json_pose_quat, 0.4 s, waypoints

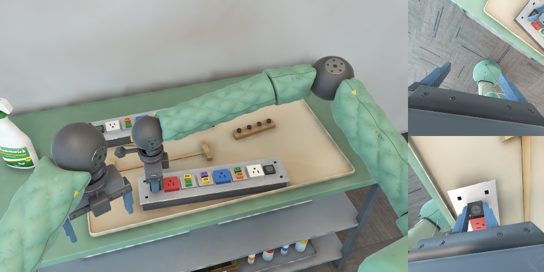R 752 132 67, 0 0 -100, 92 -38 0, 31. L 544 345 313, 0 0 -100, 0 -100 0, 110. Camera 52 432 1004, 59 -40 -70, -55 -83 1
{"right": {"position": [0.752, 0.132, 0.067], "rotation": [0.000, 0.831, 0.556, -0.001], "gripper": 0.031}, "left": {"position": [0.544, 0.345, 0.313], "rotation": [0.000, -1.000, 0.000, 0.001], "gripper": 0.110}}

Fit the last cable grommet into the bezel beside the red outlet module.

{"right": {"position": [0.751, 0.131, 0.055], "rotation": [-0.001, 0.831, 0.556, 0.001], "gripper": 0.018}, "left": {"position": [0.544, 0.346, 0.313], "rotation": [0.001, -1.000, 0.000, 0.001]}}
